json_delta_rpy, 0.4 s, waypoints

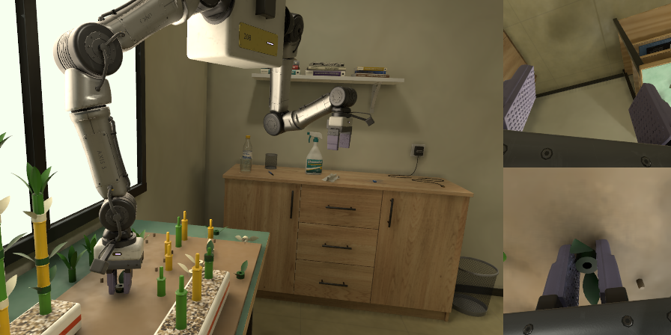R 113 -520 31, 0 0 -100, -69 -73 1, 20. L 273 264 309, 0 0 -100, 0 -100 0, 94. Base. Camera 758 -923 441, -58 79 -18, 80 60 4

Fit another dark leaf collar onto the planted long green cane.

{"right": {"position": {"x": 114.8, "y": -21.2, "z": 101.8}, "rotation": {"roll": -0.2, "pitch": 0.0, "yaw": 0.8}, "grip": 0.00}, "left": {"position": {"x": 0.0, "y": -1.0, "z": -0.3}}}
